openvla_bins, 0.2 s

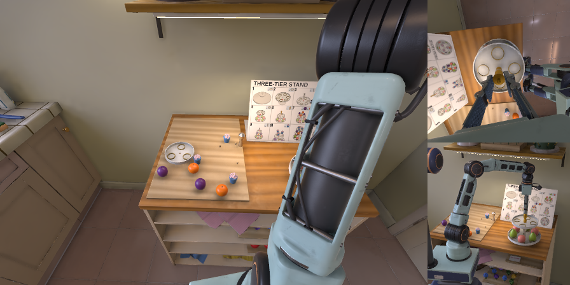R 424 -25 578, 0 74 68, 13 67 -73, 29. Base. Camera 620, 0 -74 -67

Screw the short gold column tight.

128 123 124 129 127 127 83 128 128 128
